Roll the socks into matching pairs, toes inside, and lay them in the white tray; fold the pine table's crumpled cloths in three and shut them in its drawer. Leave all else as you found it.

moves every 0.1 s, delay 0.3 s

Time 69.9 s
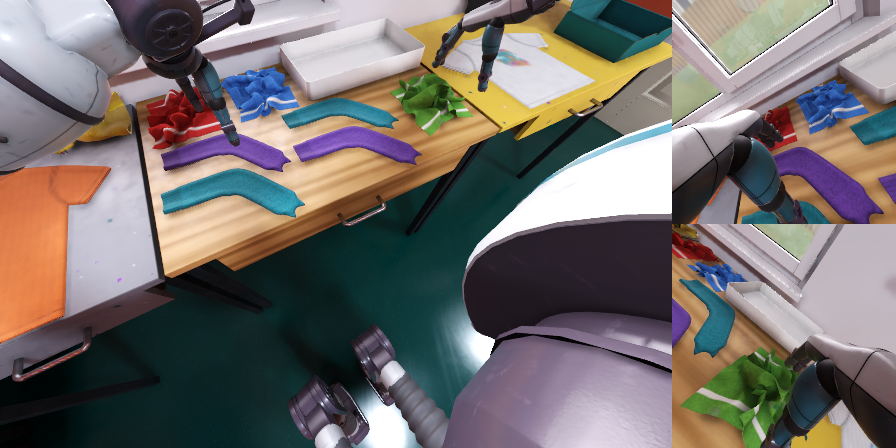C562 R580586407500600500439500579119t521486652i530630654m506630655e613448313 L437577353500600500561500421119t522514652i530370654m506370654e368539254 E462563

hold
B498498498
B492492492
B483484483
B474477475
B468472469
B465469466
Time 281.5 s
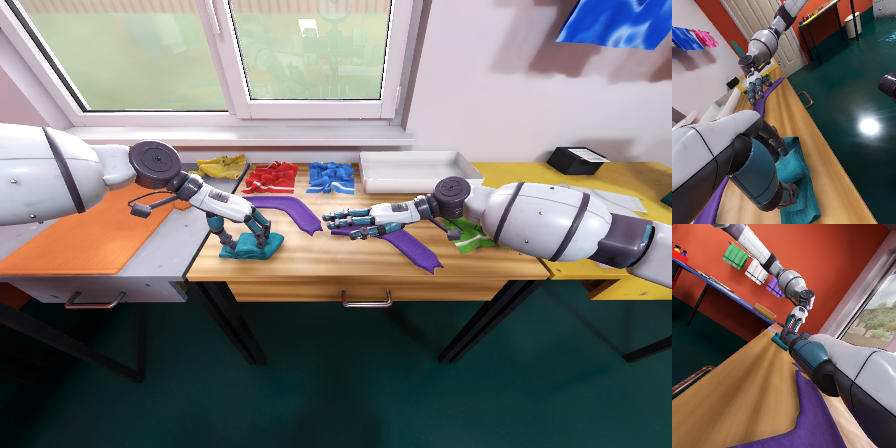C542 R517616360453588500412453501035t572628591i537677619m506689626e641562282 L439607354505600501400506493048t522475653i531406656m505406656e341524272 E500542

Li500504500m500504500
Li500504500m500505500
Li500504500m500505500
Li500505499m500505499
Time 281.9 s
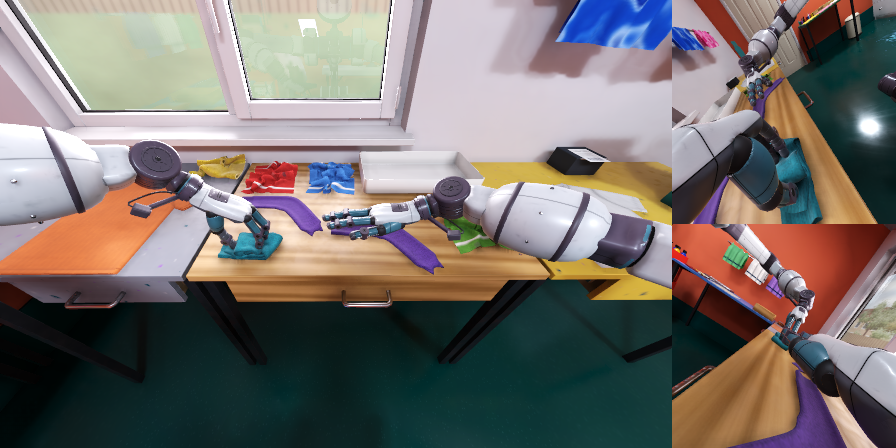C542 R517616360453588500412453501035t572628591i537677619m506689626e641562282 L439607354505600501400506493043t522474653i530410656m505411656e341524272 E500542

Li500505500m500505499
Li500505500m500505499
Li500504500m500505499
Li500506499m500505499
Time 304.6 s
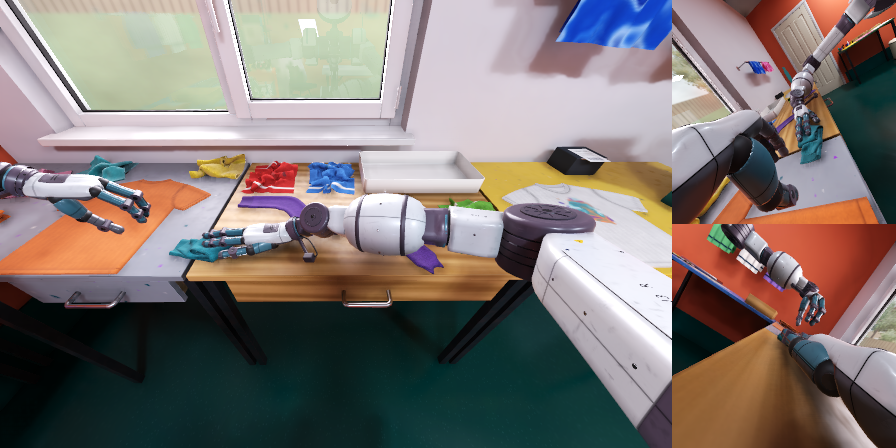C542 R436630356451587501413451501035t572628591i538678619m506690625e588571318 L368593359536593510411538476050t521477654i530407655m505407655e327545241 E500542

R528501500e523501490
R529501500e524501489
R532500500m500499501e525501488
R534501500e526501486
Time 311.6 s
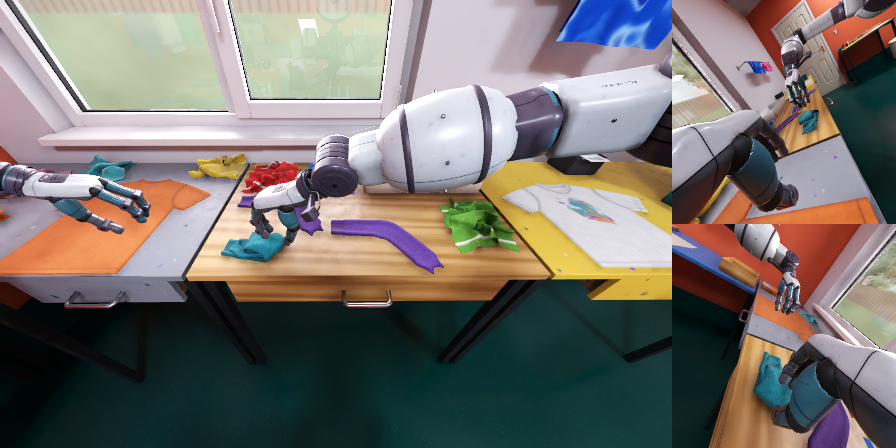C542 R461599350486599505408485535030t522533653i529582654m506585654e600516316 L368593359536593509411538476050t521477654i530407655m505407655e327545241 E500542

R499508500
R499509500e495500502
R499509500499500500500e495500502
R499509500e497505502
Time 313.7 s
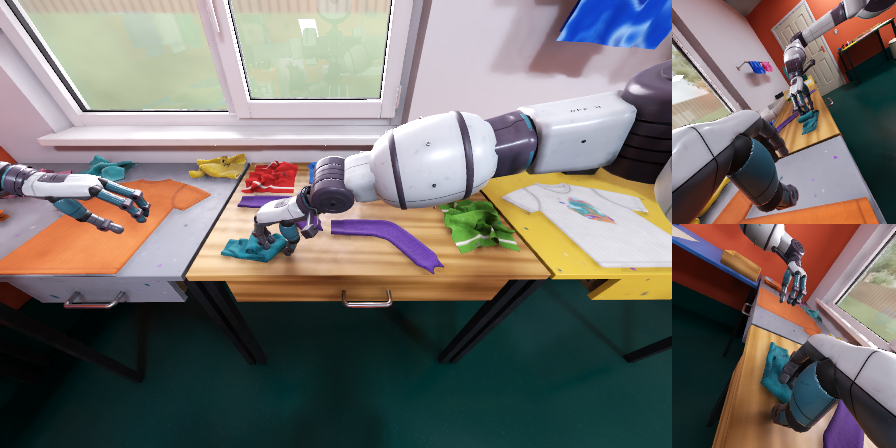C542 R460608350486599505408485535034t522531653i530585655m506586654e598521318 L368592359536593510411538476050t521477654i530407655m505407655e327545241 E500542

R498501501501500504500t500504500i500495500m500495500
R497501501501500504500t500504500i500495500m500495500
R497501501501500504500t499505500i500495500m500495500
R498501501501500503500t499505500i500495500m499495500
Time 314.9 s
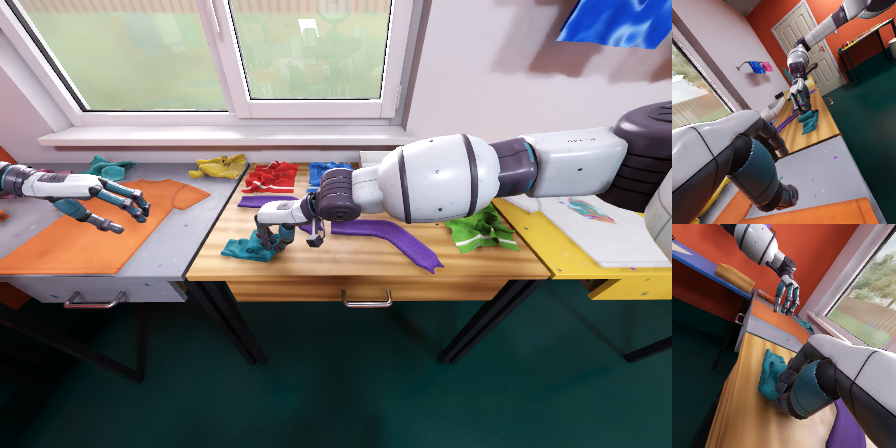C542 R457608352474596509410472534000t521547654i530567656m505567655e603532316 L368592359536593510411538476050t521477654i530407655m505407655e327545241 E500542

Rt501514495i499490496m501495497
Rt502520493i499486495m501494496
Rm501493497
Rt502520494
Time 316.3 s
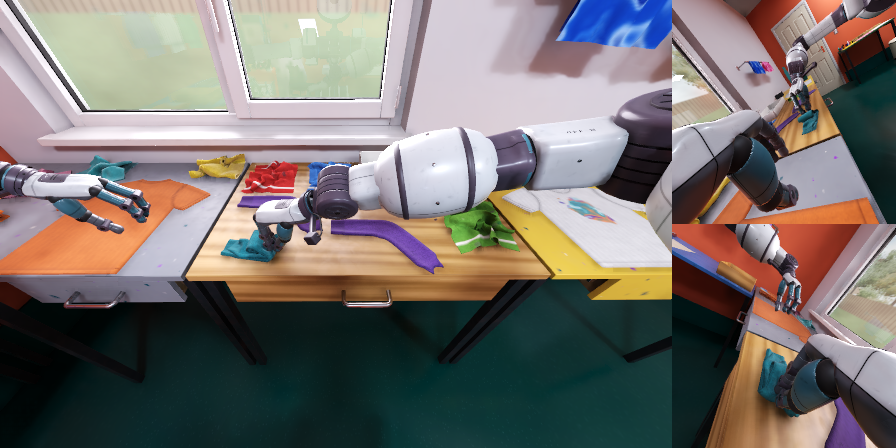C542 R457608352477597508409476534000t521548655i530564655m506564655e601528317 L368592359536593509410537476050t521477654i530407655m505407655e327545241 E500542

R490483502495495484500
R489485502495495483500e462480506
R488487501496494483500e460484506
R487488500496494483500e459486505
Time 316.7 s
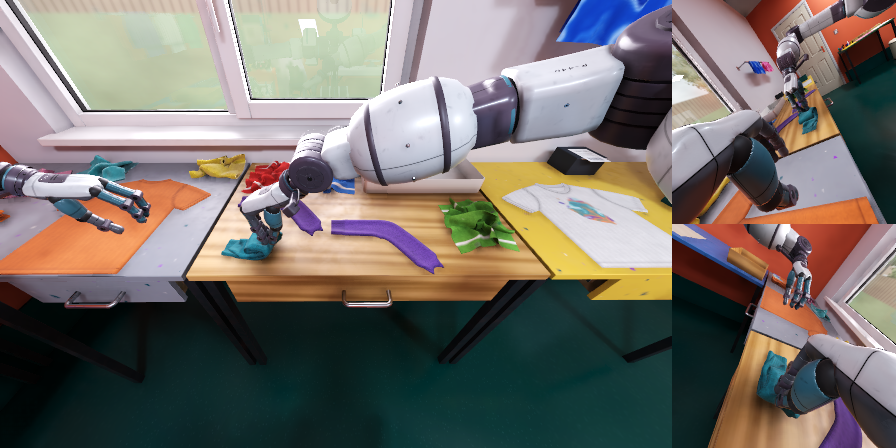C542 R454600352500600500404500529000t521548655i531564655m506564655e584509321 L368593359536593509410538476050t521477654i530407655m505407655e327545241 E500542

R488492500496493484500e459492505
R488494500497493486500
R490497500499494489500
R492497500499496491500
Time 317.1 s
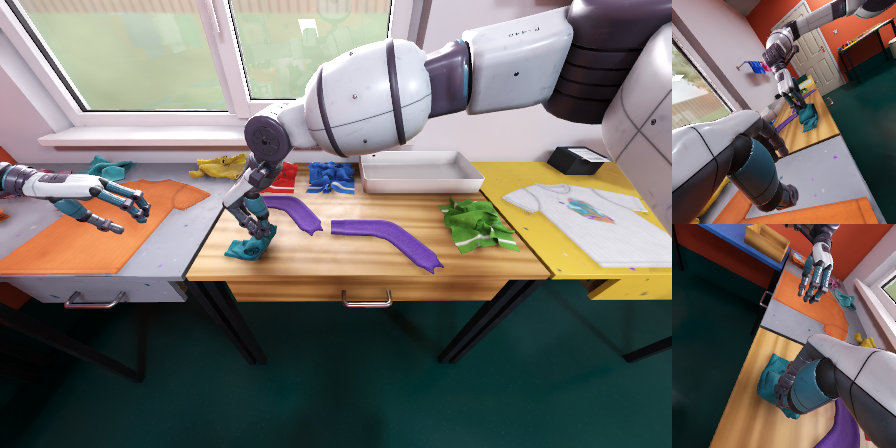C542 R450595352524597495405524520000t521549654i531564655m506564655e567503323 L368593359536593509410538476050t521477654i530407655m505407655e327545241 E500542

R496498500500497494500
hold
R500500500
hold
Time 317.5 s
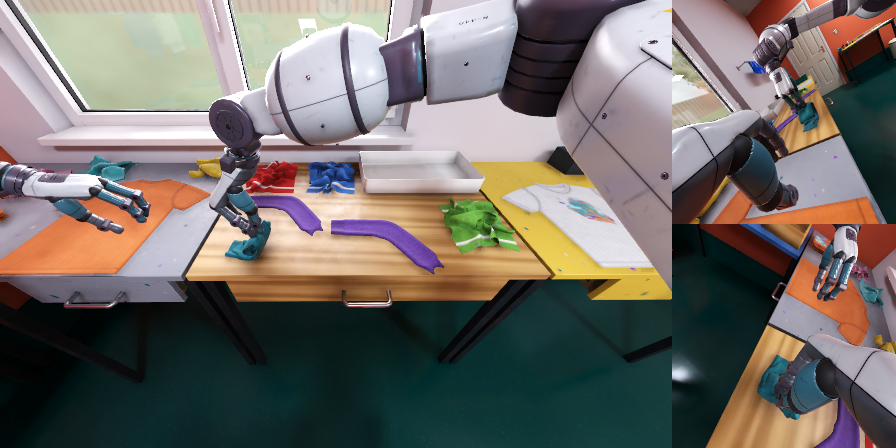C542 R447594352537593495408537513000t521549654i531564655m506564655e557502324 L368593359536593509410538476050t521477654i530407655m505407655e327545241 E500542

hold
R498499500499500499500
R495498500499498498500
R490497500500497496500
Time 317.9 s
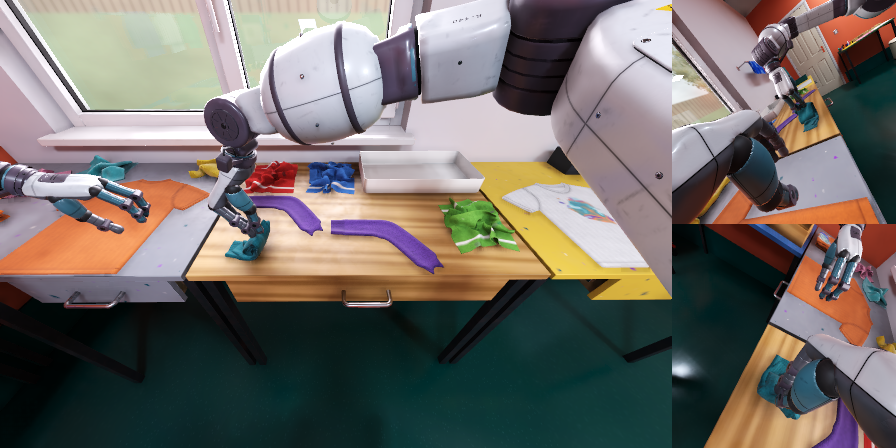C542 R447594352537593495408537512000t521549654i531564655m506564655e556502324 L368592359536593510411538476050t521477654i530407655m505407655e327545241 E500542

R487496500500495494500
R483496499500494493500e469498499
R482498499500494493500e467498498
R481501499500495494500e470507500
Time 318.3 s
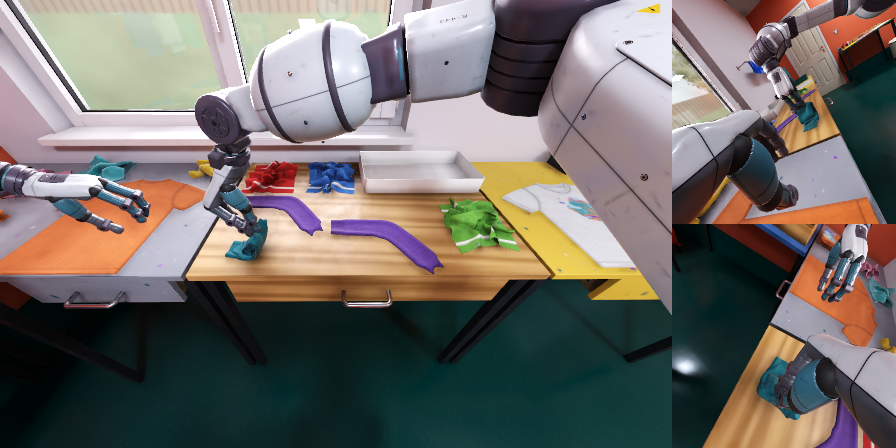C542 R444593352542591496410542508000t521549654i531564655m506564655e550502324 L368592359536593509410537476050t521477654i530407655m505407655e327545241 E500542

R481504499500496494500e473517502
R482506500500496495500e476522503
R483507500500495497500e481525504
R484508499500495499500e487528504
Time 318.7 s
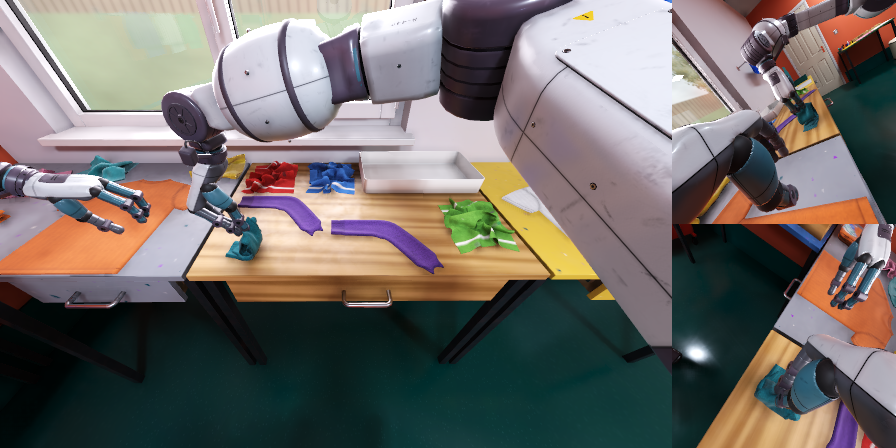C542 R437593352550586499414550501000t521549654i531564655m506564655e537506325 L368593359536593510410538476050t521477654i530407655m505407655e327545241 E500542

R485511498500495500500e489530504
R487512499501496500500e490528503
R488515499500496500500e490532503
R491515500500496501500e493531503
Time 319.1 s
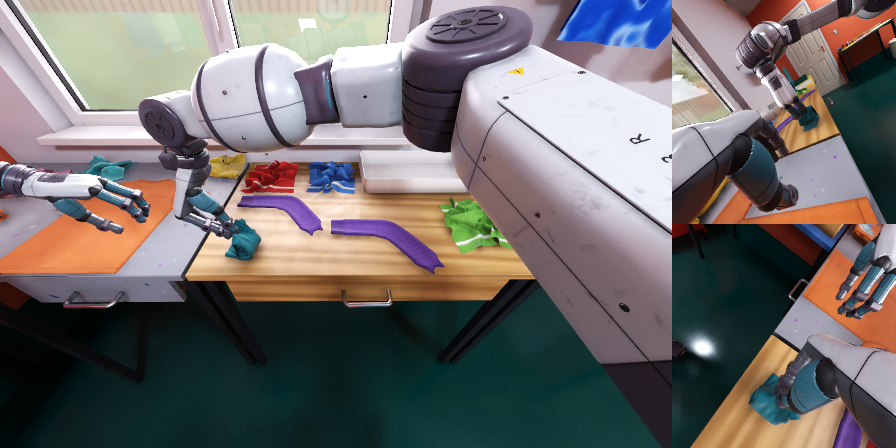C542 R430596352553585503415553495000t521549654i531564655m506564655e531517326 L368592359536593510411538476050t521477654i530407655m505407655e327545241 E500542

R494515500500497501500e499531502
R496511500500498502500e503525501
R498510499500498502500e504521501
R499506500e502513501
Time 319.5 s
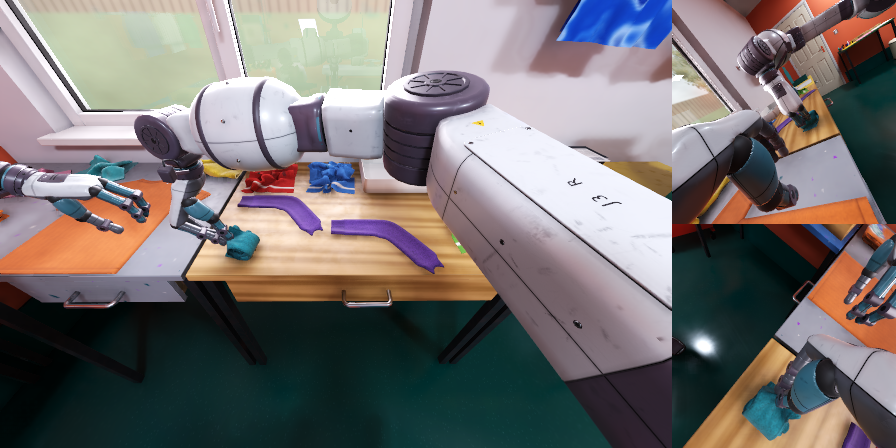C542 R426602352552585505415552491000t521549654i531564655m506564655e528530327 L368593359536593510411538476050t521477654i530407655m505407655e327545241 E500542

R499503500
R499501500500500501500
hold
hold
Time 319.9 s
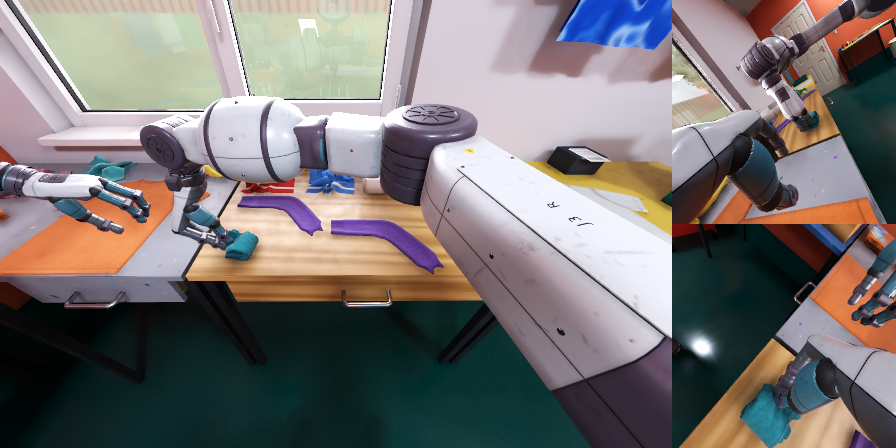C542 R425604352550586506414550489000t521549654i531564655m506564655e528536328 L368592359536593509411538476050t521477654i530407655m505407655e327545241 E500542

hold
R500500501
R500499501500500499500t501512496i499494498m500501499
R500498502500500498500t500486501i500519503m500516501e495505499
R500498502500500497500t501464501i500541502m500539502e495509498
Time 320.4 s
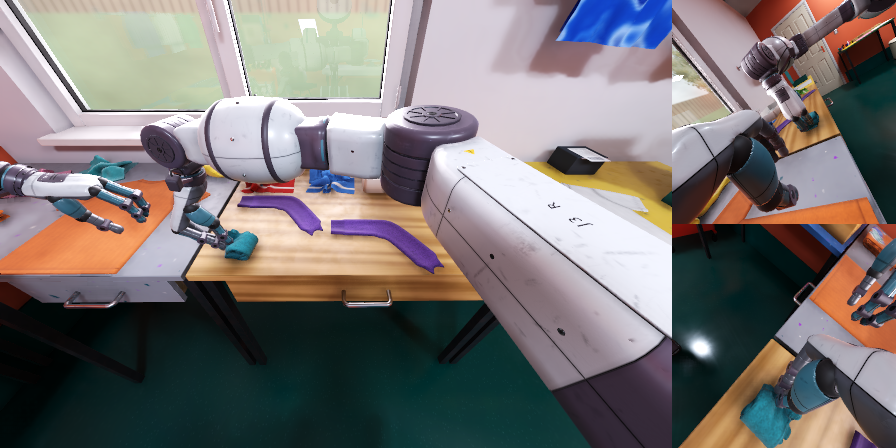C542 R425604352549587506414550489000t521549654i531564655m506564655e529536328 L368592359536593510411538476050t521477654i530407655m505407655e327545241 E500542

R500498502t501456500i499546500m500543500e495509499
R499498501t500463498i499532497e495503500
R499498500501500499500i500518496m500518497e496500500
R499496500i500510498
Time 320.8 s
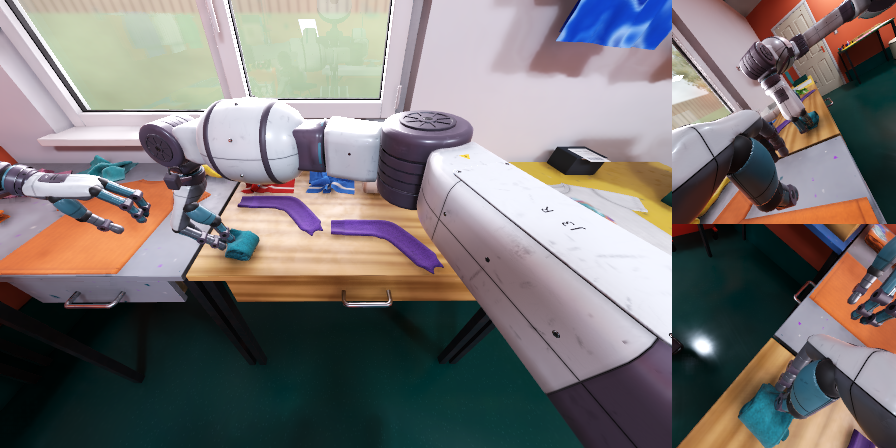C542 R425604353551586506415552489043t521527656i530590659m506590657e527539327 L368593359536593510411538476050t521477654i530407655m505407655e327545241 E500542

R499497500500500500500i500507498
R499497500500500501500i500503499
R498497500500501501500i500500499
R498497500500501502500i500499500
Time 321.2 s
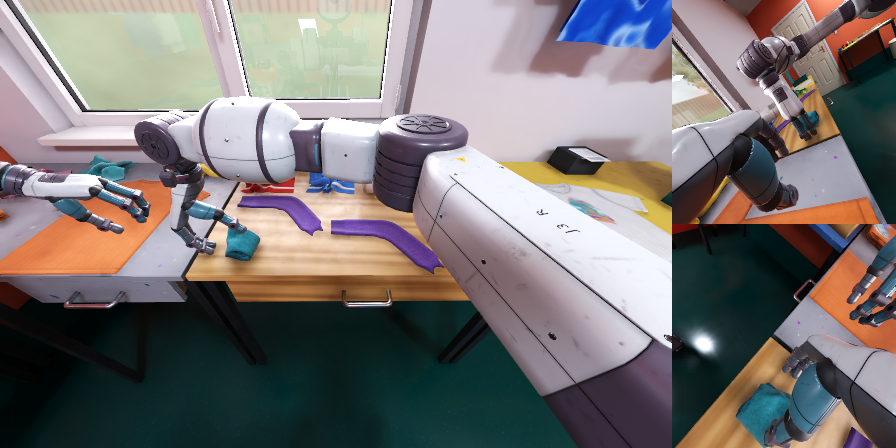C542 R424603353552585507416553490094t521500654i530615655m506615654e526538327 L368592359536593509411538476050t521477654i530407655m505407655e327545241 E500542

R499497500
R500497500499501502500
R500497500499501503500
R502498501500501504500
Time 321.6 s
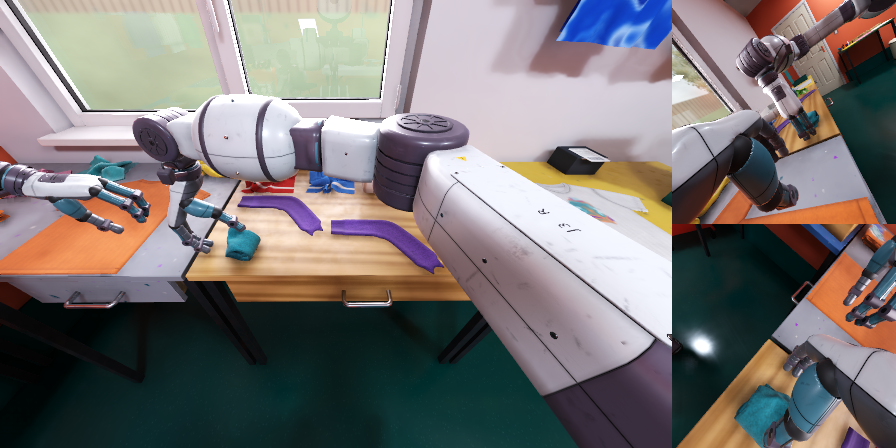C542 R424601353551586506415551490097t521499653i530617654m506616654e527538327 L368592359536593510411538476050t521477654i530407655m505407655e327545241 E500542

R503498501500500504500
R504497501499500505500
R504497500499500507500
R506497501499501507500
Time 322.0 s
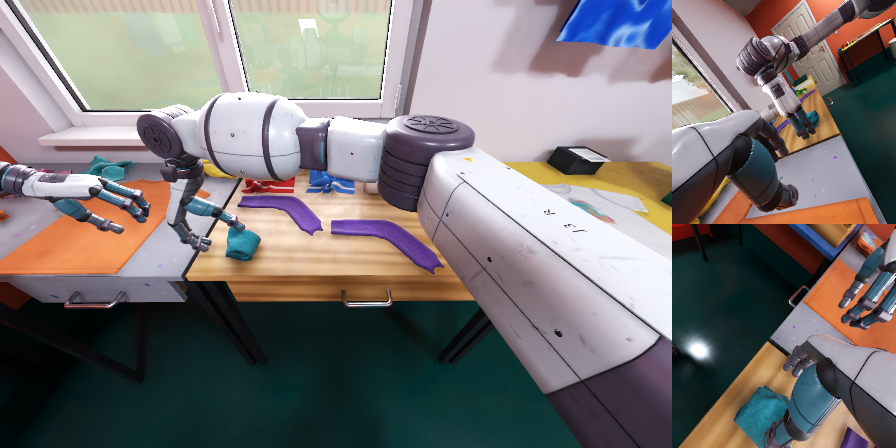C542 R424600353547588505412547491097t521499653i530616654m506616654e531539328 L368593359536593510411538476050t521477654i530407655m505407655e327545241 E500542

R506498501499501507500
R506498501499501508500
R506499500499501508500
R506498501499501507500
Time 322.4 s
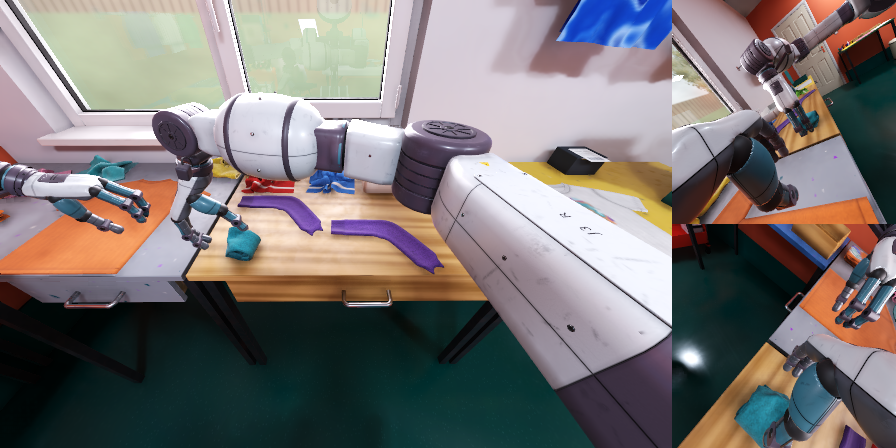C542 R425599353538592504408539491097t521499653i530616654m506616654e538542329 L368592359536593510411538476050t521477654i530407655m505407655e327545241 E500542

R505499501499500507500e518506500
R505500501499500506500
R505499500499501506500
R505499501499501506500e517503500
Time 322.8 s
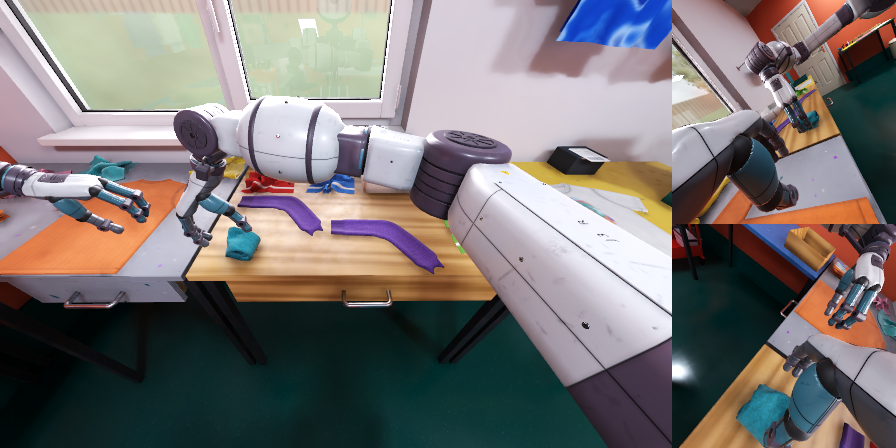C542 R427599353528596502404528492097t521499653i530616654m506616654e547545329 L368592359536593510411538476050t521477654i530407655m505407655e327545241 E500542

R505499501500501506500e518499500
R506499501500501506500e518502499
R506499500499501507500e516507499
R506499500499501507500
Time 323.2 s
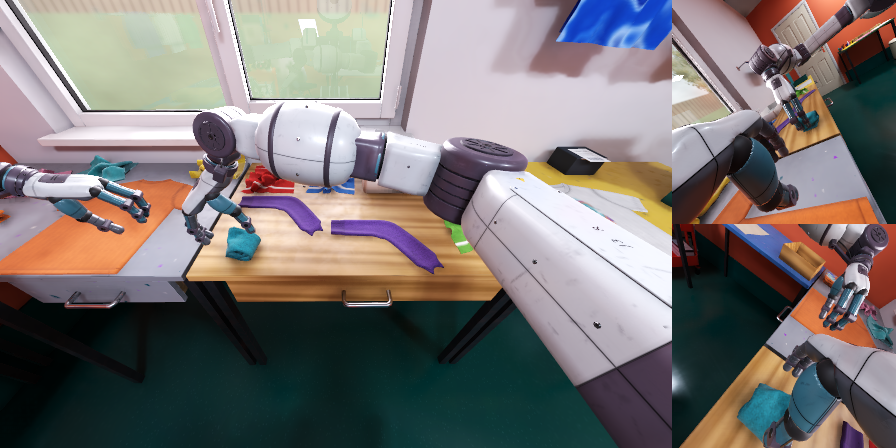C542 R429599353519598501402519492097t521499653i530616654m506616654e554547329 L368593359536593509411538476050t521477654i530407655m505407655e327545241 E500542

R505500500499501506500
R505500501500501506500
R505500501500501506500
R504500500
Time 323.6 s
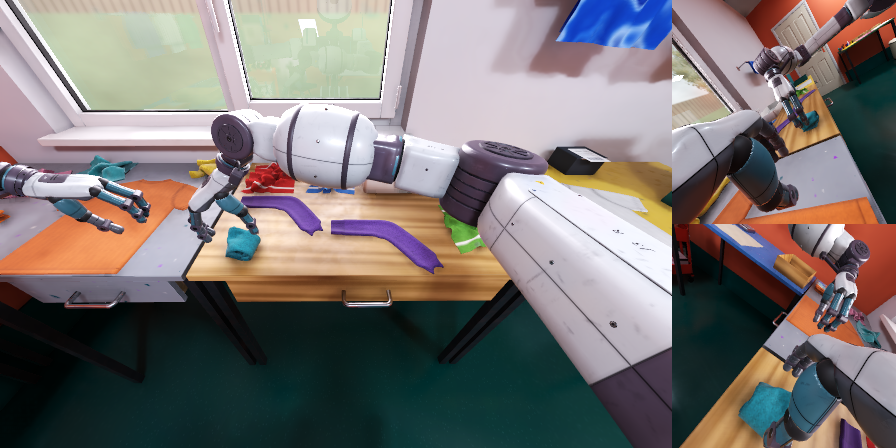C542 R431598353510599501401510493097t521499653i530616654m506616654e561550328 L368593359536593509411538476050t521477654i530407655m505407655e327545241 E500542

hold
hold
hold
hold
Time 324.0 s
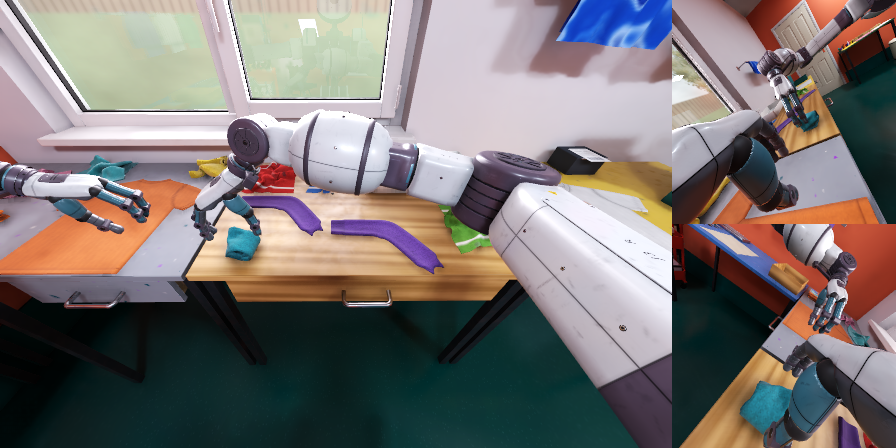C542 R432598354504600501400504495097t521499653i530616654m506616654e565552327 L368592359536593510411538476050t521477654i530407655m505407655e327545241 E500542

R501503500500500501500
R501506500500499501500
R501509500
R501510500500498501500
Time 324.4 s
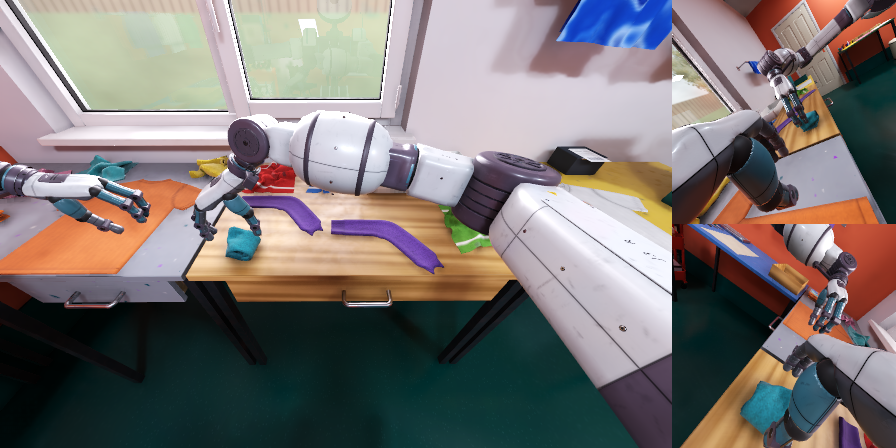C542 R432598353504600500400504495097t521499653i530616654m506616654e565553327 L368593359536593509411538476050t521477654i530407655m505407655e327545241 E500542

R502513499
R503515499499498502500
R502515499
R502513500500498501500
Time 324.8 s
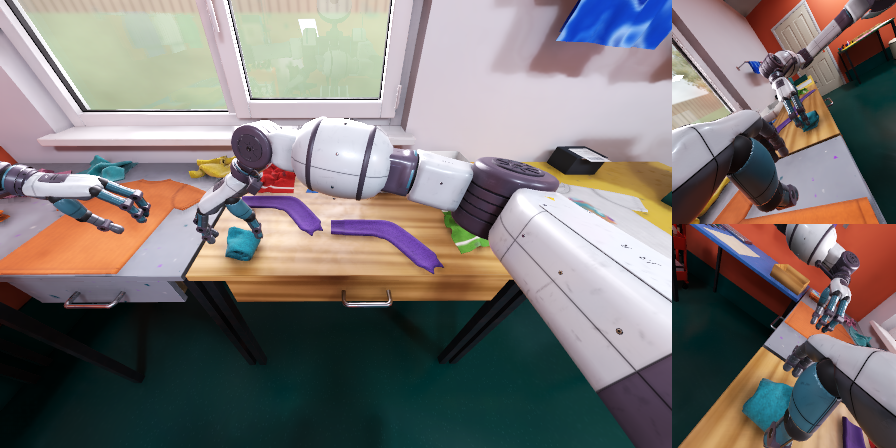C542 R433602353502600500400502492097t521499653i530616654m506616654e566556327 L368593359536593510411538476050t521477654i530407655m505407655e327545241 E500542

R501510500
R501507500500499501500e502502499
R501503500
hold
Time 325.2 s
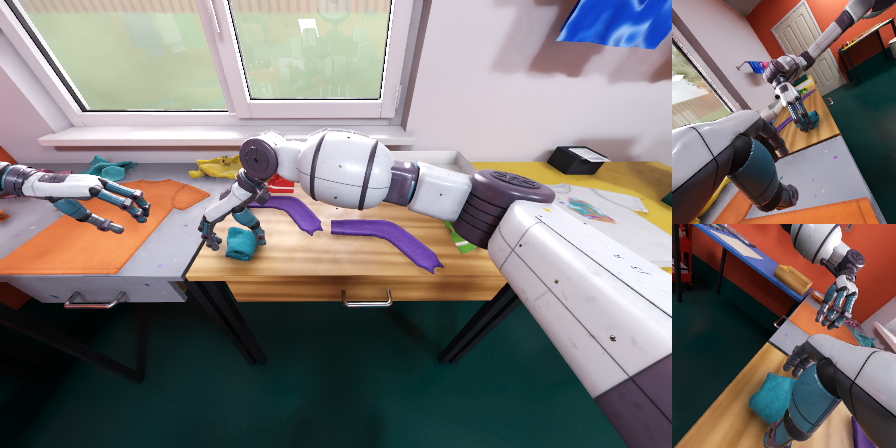C542 R433607353500600500400500490097t521499653i530616654m506616654e567560326 L368593359536593509411538476050t521477654i530407655m505407655e327545241 E500542

hold
hold
Rt500503500i500494501m500496501
Rt500506500i500491501m500493501
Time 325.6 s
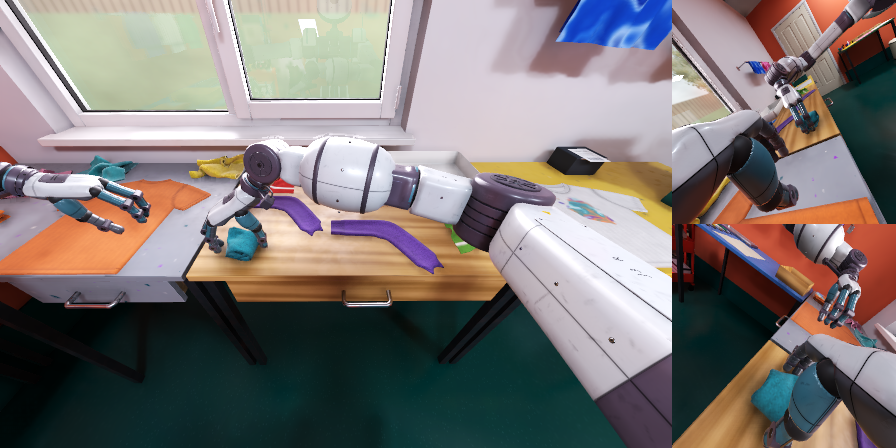C542 R434609353500600500401500489097t521499653i530616654m506616654e567561325 L368593359536593509411538476050t521477654i530407655m505407655e327545241 E500542

Rt500509500i500489500m500490500
Rt500510500i500490500m500489500
Rt500511500i500490500m500489500
Rt500510500i500490500m500489500
Rt500510500i500489500m500489500
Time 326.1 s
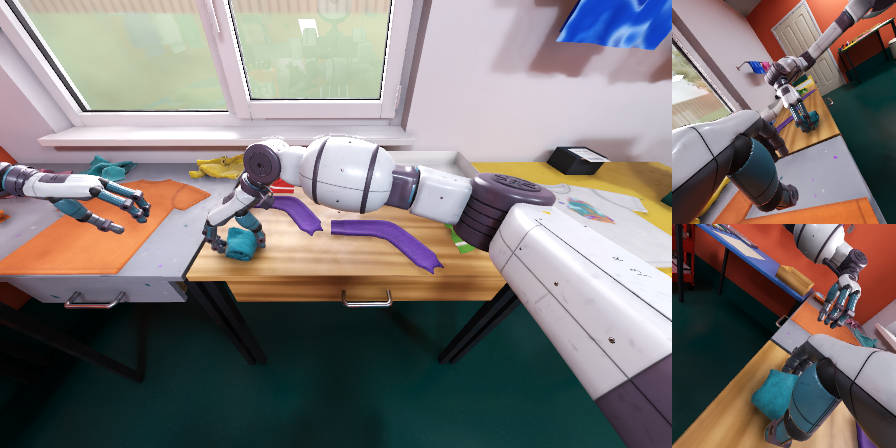C542 R434609353500600500401500489077t521508653i530604655m506606655e567561326 L368593359536593509411538476050t521477654i530407655m505407655e327545241 E500542

Rt500509500i500489500m500489500
Rt500509500i500495500m500494500
Rt500510500i500495500m500494500
Rt500500499m500498499
